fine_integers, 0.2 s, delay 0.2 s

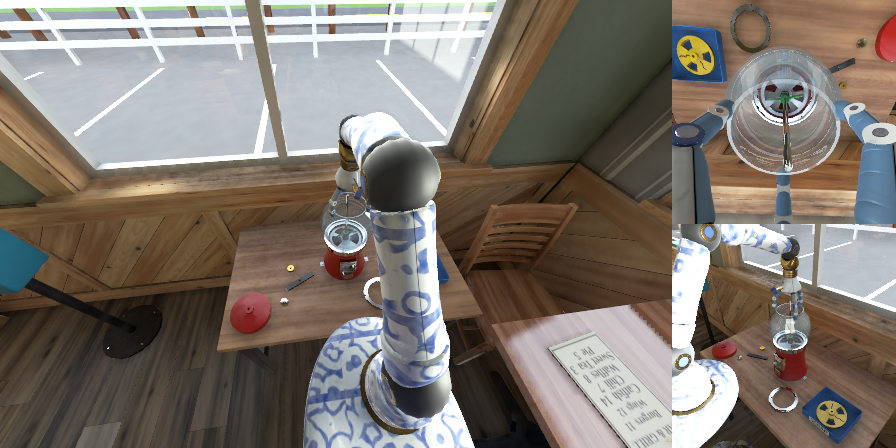R 554 35 366, 1 1 -100, 43 90 1, 115, tips 0 -68 148, 57 33 147, -55 31 147. Base. Head -7 49. Camera 18 142 883, 66 -8 -75, -12 -99 0
55429,3459,36573,6992,30586,134,11516,0,-6790,14788,5740,3326,14681,-5453,3055,14719,0,0,0,-1215,8486

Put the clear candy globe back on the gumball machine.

55608,3712,36371,7146,30639,118,10026,0,-4074,14852,1607,1113,14185,-1465,1343,14120,-2,-5,1,-1219,8486
